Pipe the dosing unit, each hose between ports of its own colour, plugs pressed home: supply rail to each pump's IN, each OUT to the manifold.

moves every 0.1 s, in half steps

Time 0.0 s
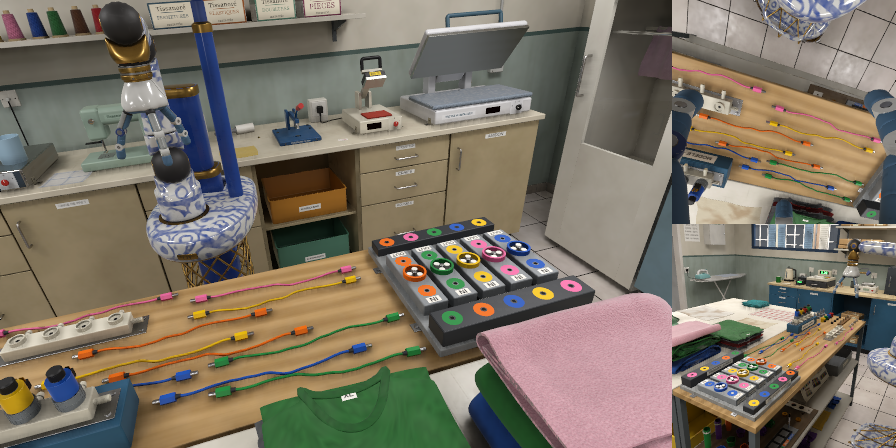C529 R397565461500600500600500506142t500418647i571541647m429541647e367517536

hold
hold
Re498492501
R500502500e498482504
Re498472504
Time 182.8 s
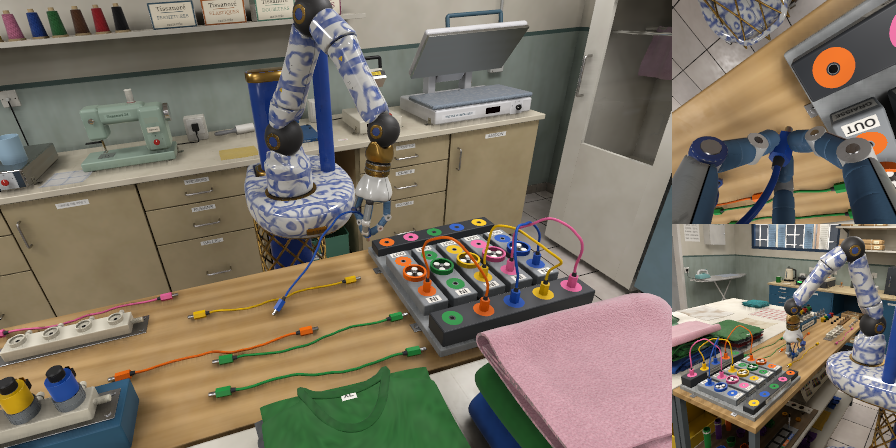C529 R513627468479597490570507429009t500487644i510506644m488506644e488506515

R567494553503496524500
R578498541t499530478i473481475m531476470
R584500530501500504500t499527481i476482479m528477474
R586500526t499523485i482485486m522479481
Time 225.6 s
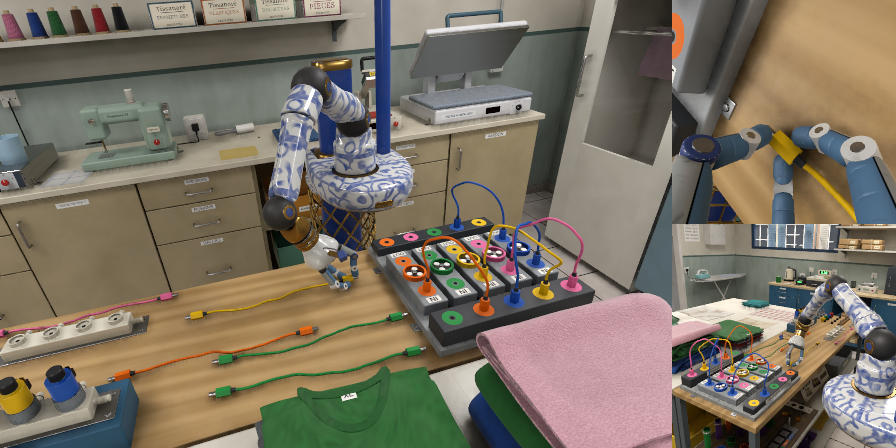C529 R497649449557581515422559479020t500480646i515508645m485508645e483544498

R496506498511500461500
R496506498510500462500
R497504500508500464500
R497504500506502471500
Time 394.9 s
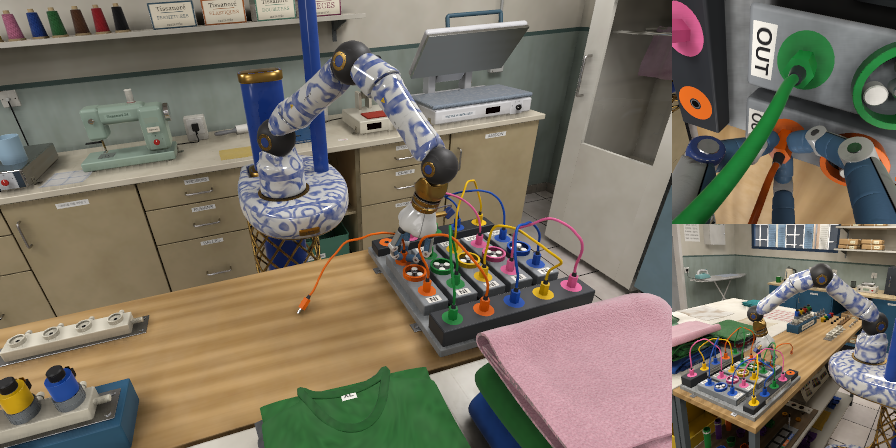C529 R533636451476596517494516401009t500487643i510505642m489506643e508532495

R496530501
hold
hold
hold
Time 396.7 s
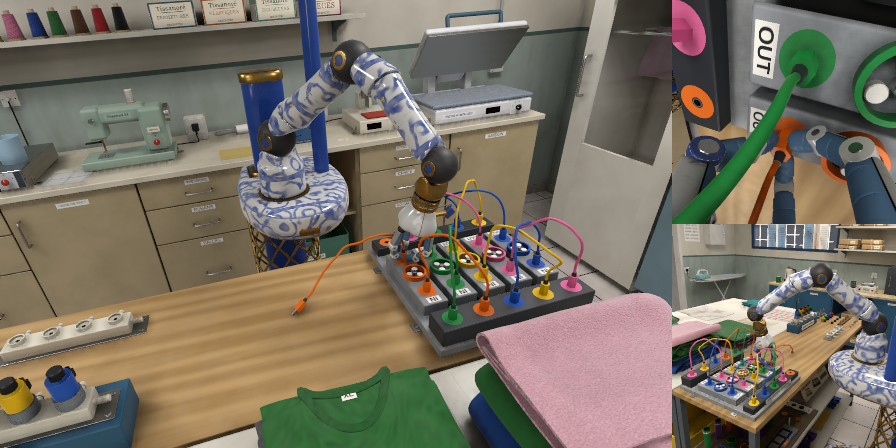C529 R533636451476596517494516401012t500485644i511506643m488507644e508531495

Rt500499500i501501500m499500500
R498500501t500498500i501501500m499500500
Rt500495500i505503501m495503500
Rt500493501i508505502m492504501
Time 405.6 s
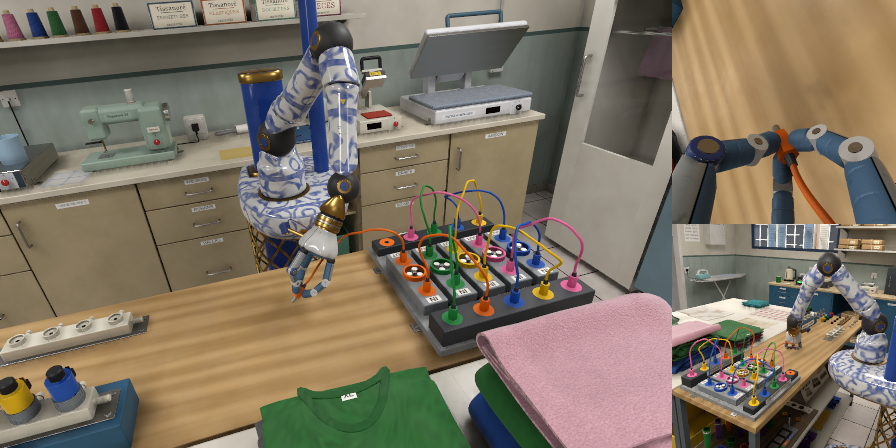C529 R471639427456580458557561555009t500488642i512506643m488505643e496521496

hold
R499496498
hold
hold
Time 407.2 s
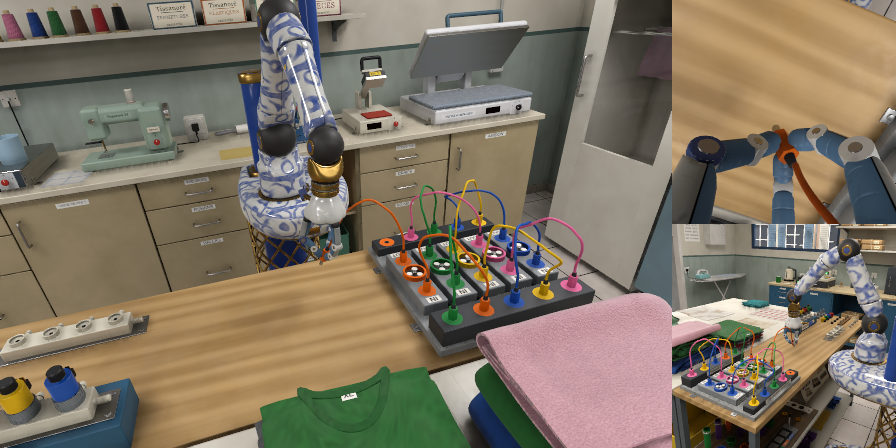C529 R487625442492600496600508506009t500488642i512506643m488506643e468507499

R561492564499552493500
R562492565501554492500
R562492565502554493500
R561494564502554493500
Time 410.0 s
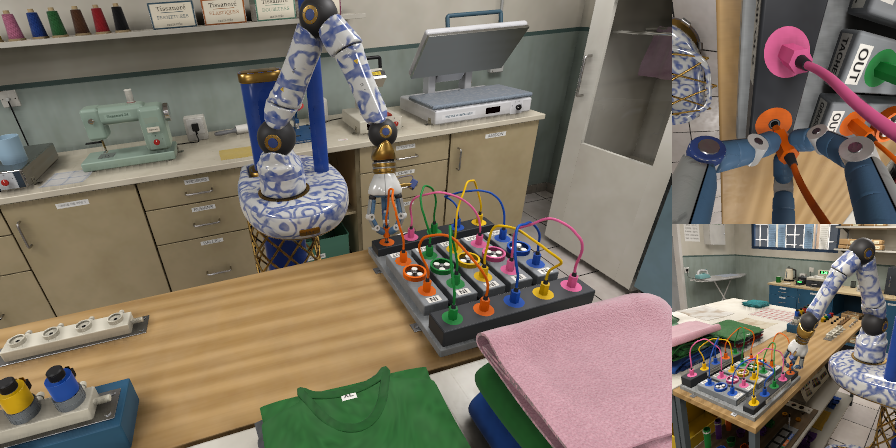C529 R525634477499593464493464407009t500488642i512506643m489506643e490507526

R500512500502500499500t500522486i465481466m536485468
R500508500
R500506500
hold
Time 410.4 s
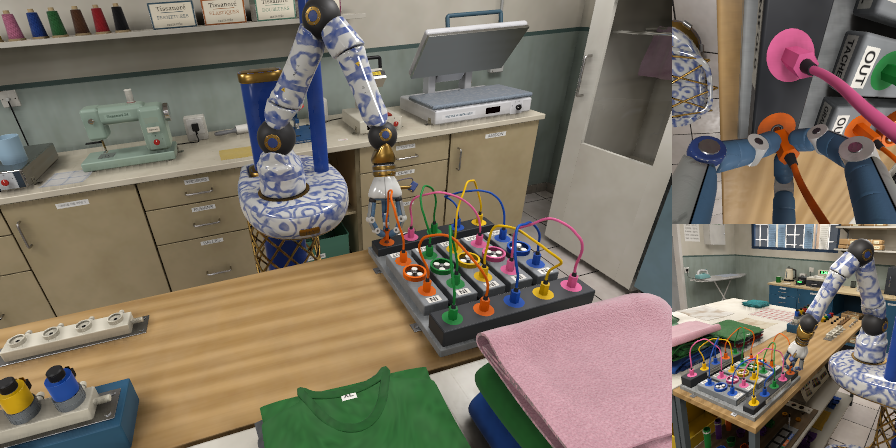C529 R525635477500594465493465407009t500489642i512506643m489506643e491508526

hold
hold
hold
R499506498
R499508498
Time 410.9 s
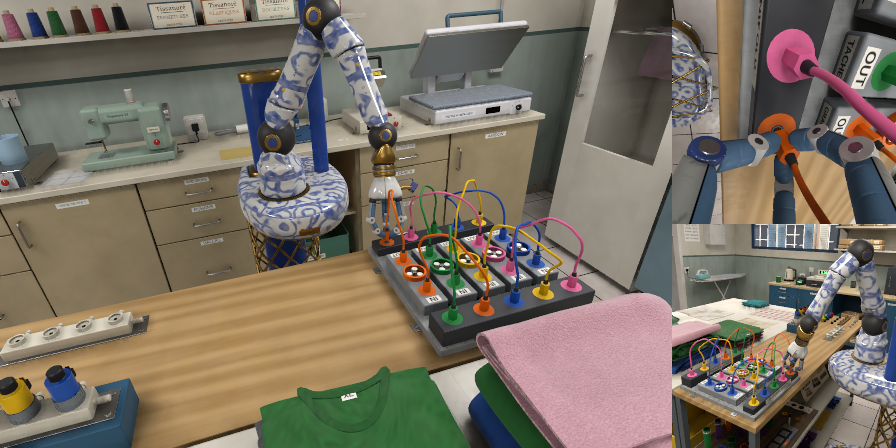C529 R526636477500594465493465407009t500489642i512506643m489507643e491508526

R499512498
R499518498
R500522500
R500522500
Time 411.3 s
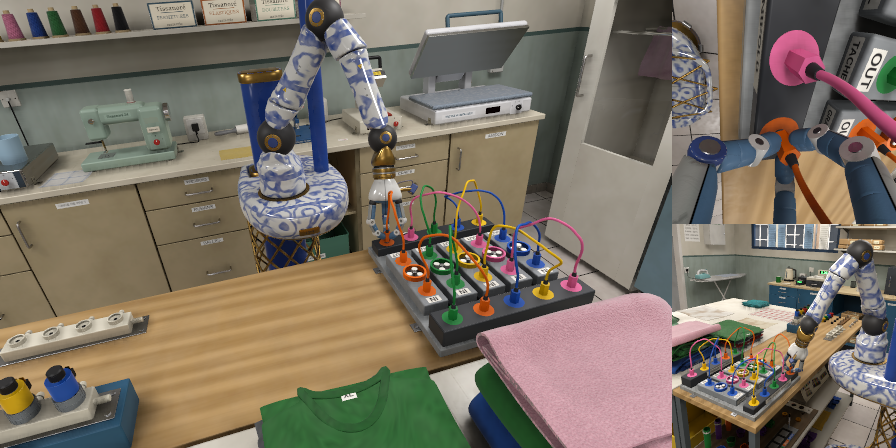C529 R526637477500594465493465407009t500489642i512506643m490507642e493509526

R499526498t500523483i466481469m532480470
R499530496
R500524497
R500526497
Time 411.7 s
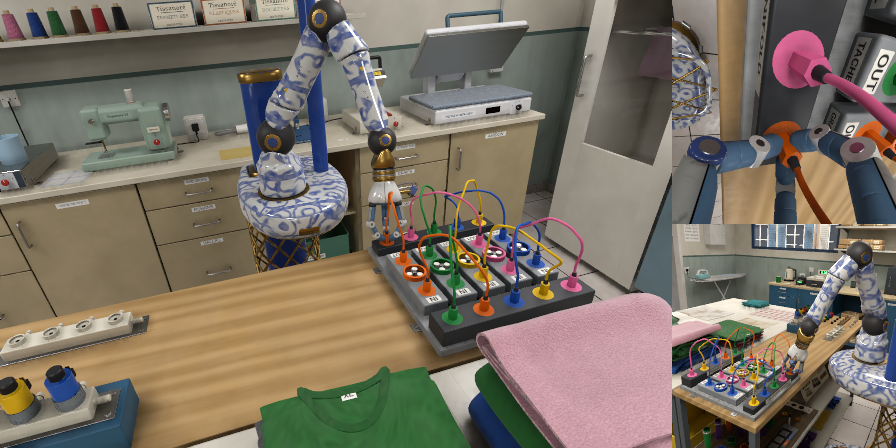C529 R525639477500593464493465407009t500491640i512507642m489508642e495510526

hold
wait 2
R499518496
R499514496t500520486i467480470m532479471
R500508497
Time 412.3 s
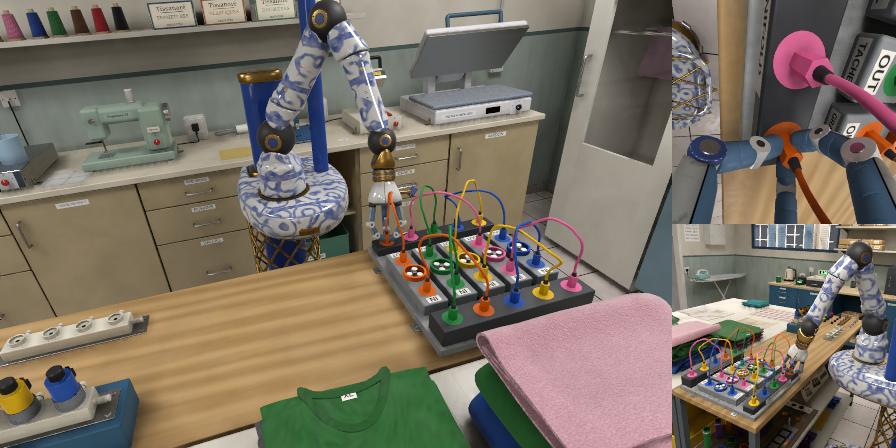C529 R525639477500593464493465407009t500491640i512508642m489509642e495510527

R500504497
R500500497
R500498497
hold
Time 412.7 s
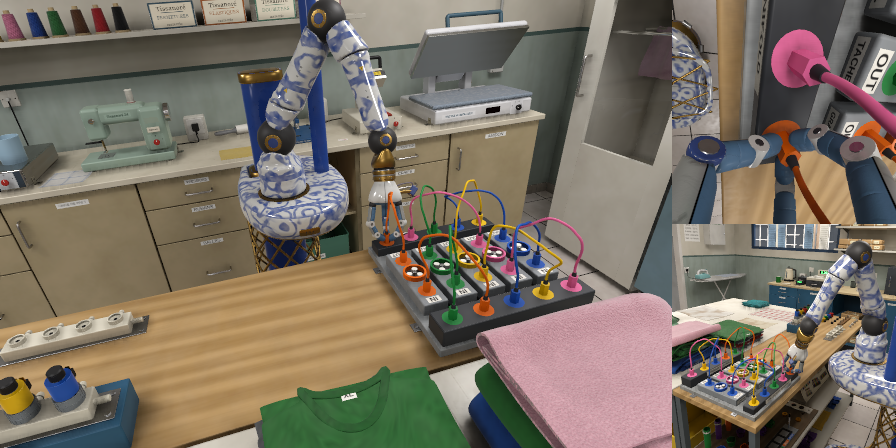C529 R525639477500594465493465407009t500490641i512506643m489507642e494510526

hold
Rt500518489i473486480m526485480
Rt500506497i490495495m510494495
Rt500499500i500500501m500500501
Rt500499500i501500500m499500500
Rt500499499i501501499m499501499
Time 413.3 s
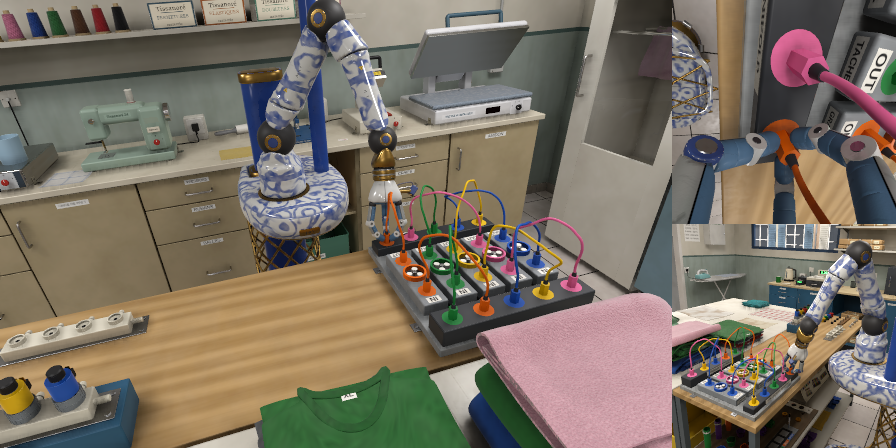C529 R525638477500594465493465407014t500487642i514507644m487508644e494510526

Rt500499499i501501499m499501499
Rt500498500
Ri501501500m499501500
R500498500
R500490503
R499482508
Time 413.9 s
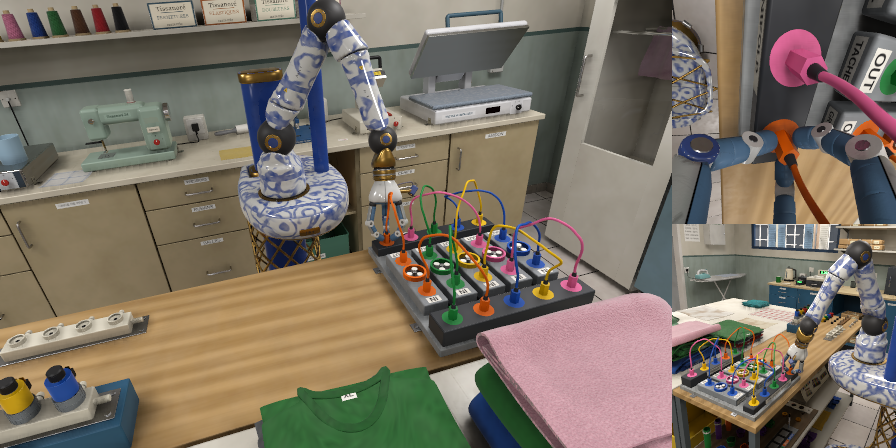C529 R526638477500594465493465407017t500485642i516508643m485509643e493509526

R500468516503500500500t500497502i502502501m497501501
R504456520506500500500t500496502i503502501
R508454525516500500500t500496502i503502502m496502502
R514460528527500500500t500495502i504502502m496502502
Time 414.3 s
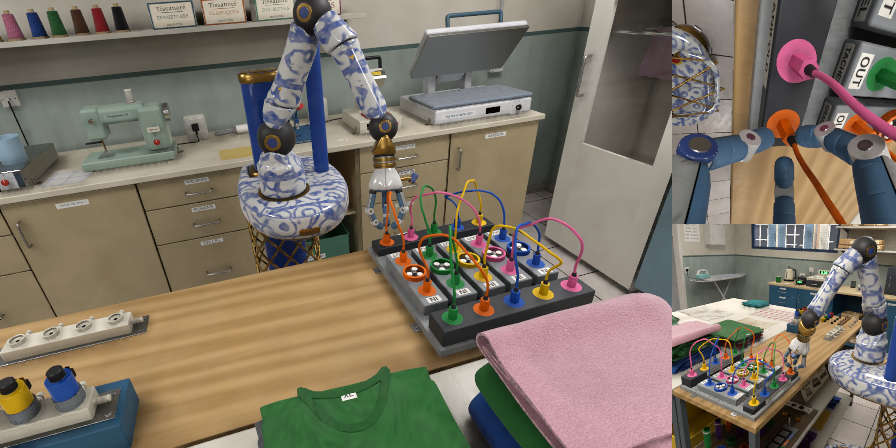C529 R526630481500595470493470405024t500481643i518510644m483510644e484505525

R515464529533500501500t500494503i503502502m496502502
R519462531537500500500t500495502i503502501
R518452530534500500500m498501501
R514440522526500499500t500498501m498501501
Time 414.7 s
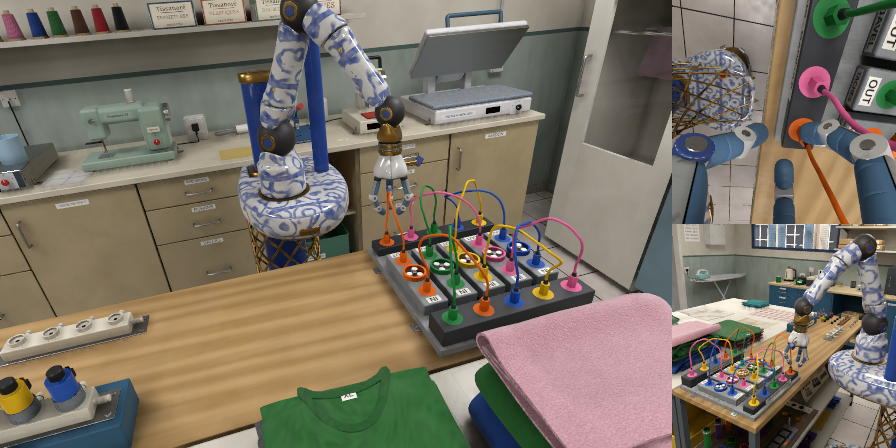C529 R530621488500600492493492401033t500476646i522512646m479512646e478503521

R508420512516500500500
R504404505
R500398500503500500500
R496402498t500497500i502502501m498501500
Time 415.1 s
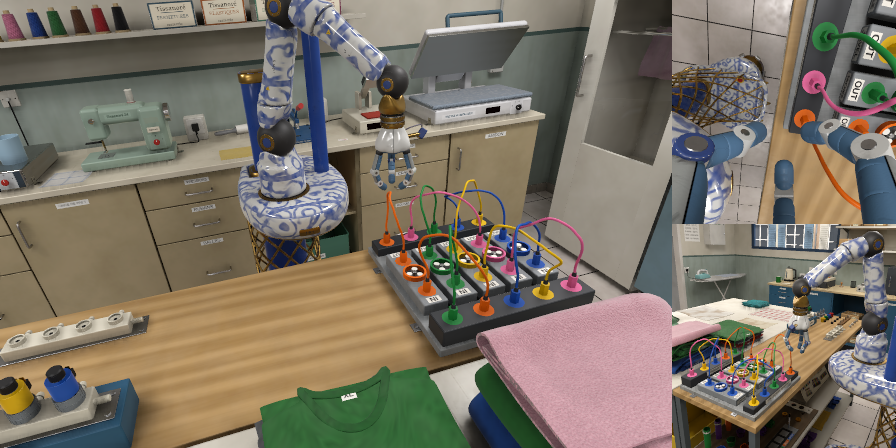C529 R531602490500600499493499400035t500474647i522512646m478513647e468500524

R489418496t500492500i507505501m493504500
R479436494t500487500i512507500m488507500
R471452491t500484500i515508500m485508500
R468460488t500483500i516509500m484509500
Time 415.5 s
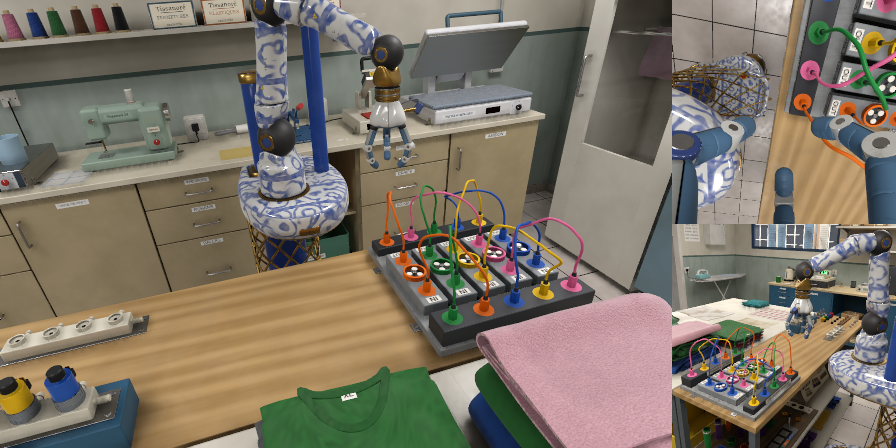C529 R527588489500600499493499400060t500461647i533519647m467519647e460499528

R467462489t500486500i513508500m487508500
R467464492501500502500m492505500
R465464490
R467464489
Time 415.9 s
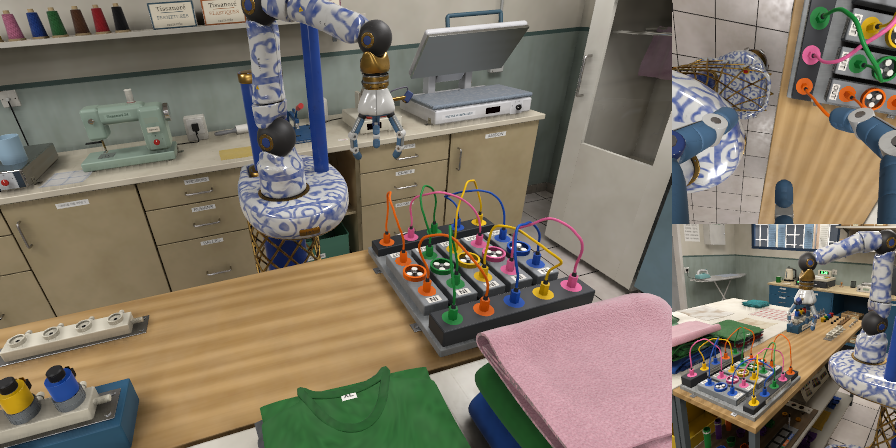C529 R520580487500600500493500400088t500448647i545526647m455526647e453498530

R467462489
R468462491
R468464491
R469468492
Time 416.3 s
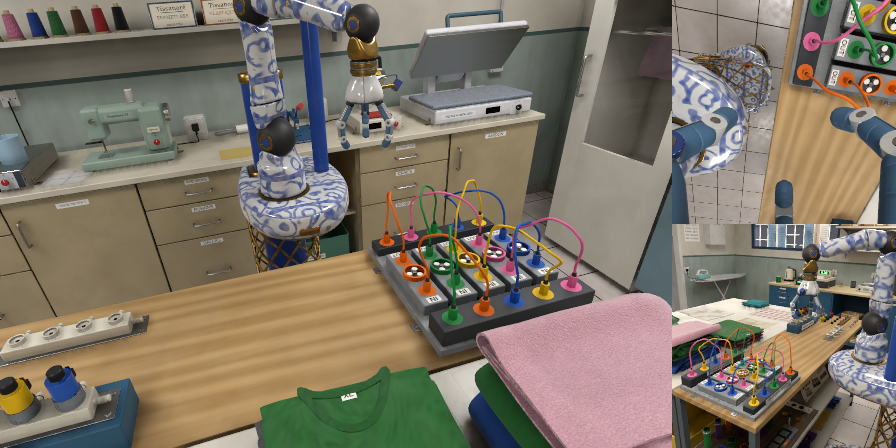C529 R513572485500600500493500400089t500447647i545526647m455526647e448498533

R476474494
R485482495
hold
R499498498
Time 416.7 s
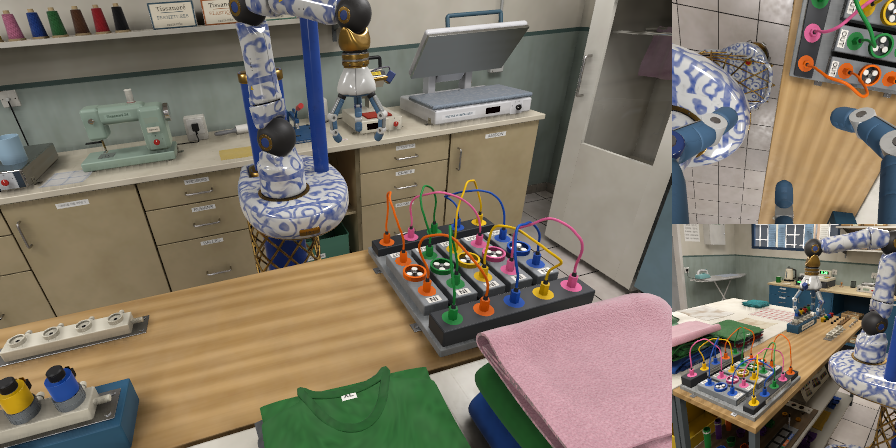C529 R509569484500600500493500400089t500447647i545527647m455526647e446499534

hold
hold
hold
hold
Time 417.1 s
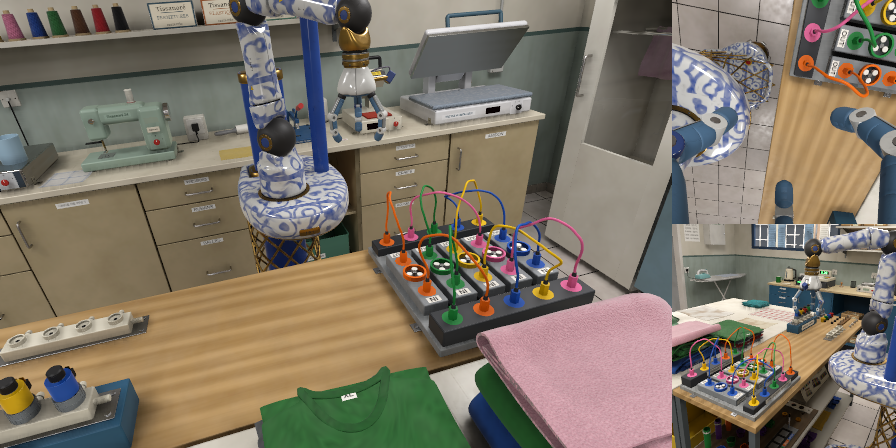C529 R509569484500600500493500400089t500447647i545527647m455526647e446498534

hold
hold
hold
hold
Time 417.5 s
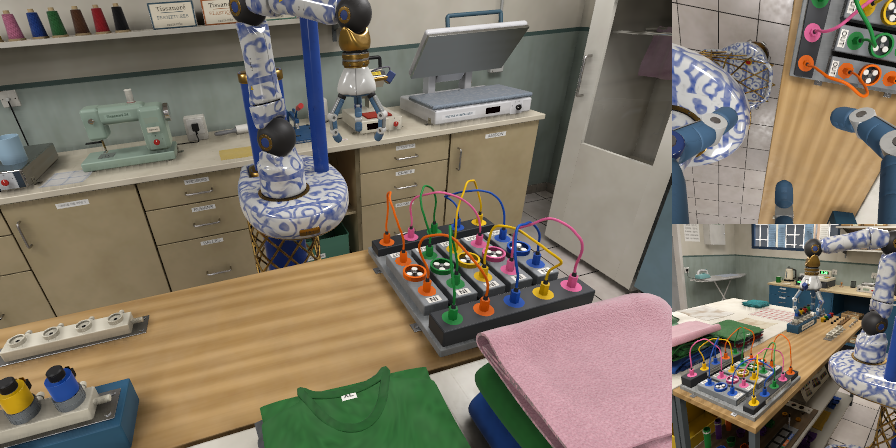C529 R509569484500600500493500400089t500447647i545527647m455526647e446498534

done
